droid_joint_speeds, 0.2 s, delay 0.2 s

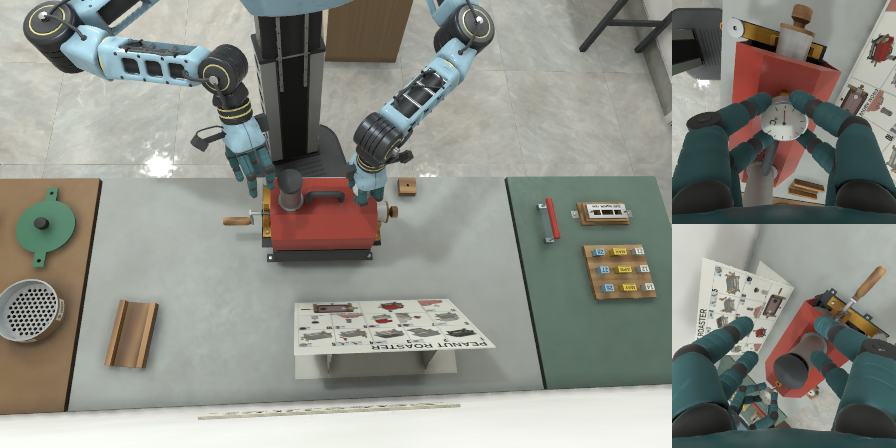R joints 69 68 -67 132 59 -81 -132, 477 -225 1214, 53 2 -85, -82 -25 -52, 52, tips 19 -34 131, 19 34 131, -19 34 131, -19 -34 130. L joints 76 8 -79 69 74 -94 -122, 519 0 1124, -1 1 -100, 100 -1 -1, 14, tips 21 12 129, 19 -18 130, -19 -16 129, -19 18 131. Torso joints 912. Base. Camera 881 -247 2026, -31 17 -93, 30 95 8

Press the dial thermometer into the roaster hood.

[0.00, 0.01, 0.00, 0.00, 0.00, 0.01, 0.00, 0.53, 0.000, 0.000, 0.000, 0.000, 0.000, 0.000, 0.000, 0.000, 0.000, 0.000, 0.000, 0.000, 0.00, -0.01, 0.00, -0.01, 0.00, 0.00, 0.00, 1.00, 0.001, 0.028, 0.020, 0.000, -0.032, 0.030, 0.000, -0.032, 0.030, 0.000, 0.037, 0.032, 0.000, 0.000, 0.000, 0.00]
